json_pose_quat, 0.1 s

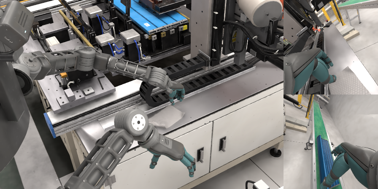R 626 -113 1088, 0 0 -100, 100 0 0, 96, tips 15 -12 123, 21 106 124, 4 106 125, -13 107 122. L 615 561 788, 0 1 -100, -70 -71 -1, 32, tips 15 -23 124, 21 -70 125, 4 -70 125, -12 -71 122. Base. Camera 675 -799 1917, -14 77 -62, 99 11 -7
{"right": {"position": [0.626, -0.113, 1.088], "rotation": [0.000, -0.707, -0.707, 0.000], "gripper": 0.096, "thumb": [0.015, -0.012, 0.123], "index": [0.021, 0.106, 0.124], "middle": [0.004, 0.106, 0.125], "ring": [-0.013, 0.107, 0.122]}, "left": {"position": [0.615, 0.561, 0.788], "rotation": [0.004, -0.925, 0.379, 0.000], "gripper": 0.032, "thumb": [0.015, -0.023, 0.124], "index": [0.021, -0.070, 0.125], "middle": [0.004, -0.070, 0.125], "ring": [-0.012, -0.071, 0.122]}, "base": [0.000, 0.000, 0.000]}

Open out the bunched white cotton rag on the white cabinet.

{"left": {"position": [0.614, 0.561, 0.788], "rotation": [0.004, -0.927, 0.375, 0.001]}}
